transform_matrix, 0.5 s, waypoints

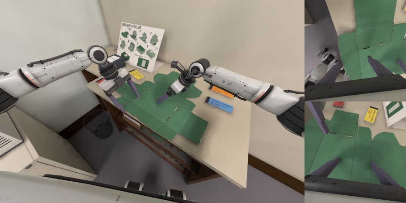R 597 -1 20, 25 44 -86, 87 -49 0, 127. L 487 181 44, -2 -34 -94, 86 -49 16, 101. Base. Camera 147 12 448, 67 10 -74, 15 -99 0
right matrix: 0.428 0.869 0.249 0.597 0.748 -0.495 0.443 -0.001 0.508 -0.003 -0.861 0.020; gripper: 0.127
left matrix: 0.512 0.859 -0.019 0.487 0.804 -0.487 -0.341 0.181 -0.303 0.159 -0.940 0.044; gripper: 0.101
base: 0.000 0.000 0.000

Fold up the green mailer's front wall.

right matrix: 0.421 0.873 0.246 0.594 0.757 -0.487 0.435 0.000 0.499 0.003 -0.866 0.012; gripper: 0.128
left matrix: 0.333 0.942 0.032 0.541 0.893 -0.304 -0.332 0.159 -0.303 0.139 -0.943 0.084; gripper: 0.100
